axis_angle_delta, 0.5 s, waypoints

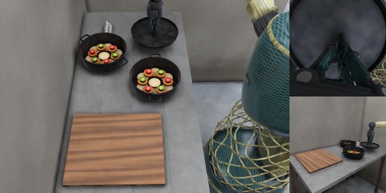R 600 -441 926, -1 0 -100, -98 21 1, 12. Base. Camera 682 923 1993, -1 -63 -78, -100 2 0

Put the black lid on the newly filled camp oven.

position: 0.1 2.9 2.2; rotation: 0.20 0.08 0.98 1.0; gripper: 0.0
base: 0.0 0.0 0.0
